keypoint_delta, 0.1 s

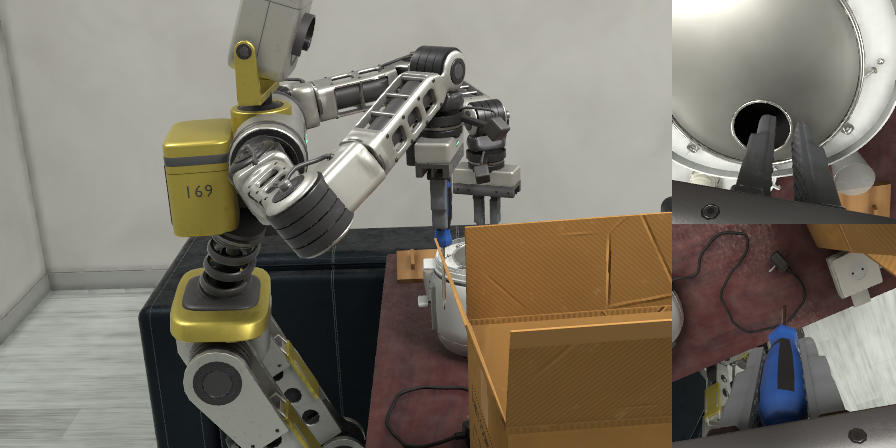R 119 453 1294, 0 100 0, -29 0 -96, 24. L 233 610 1646, 0 100 0, -90 0 44, 14. Base. Camera 817, -2 33 94, 100 7 0

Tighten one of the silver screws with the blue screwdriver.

R500500500493500477507500523 L488499497495500488502501510 B500500500
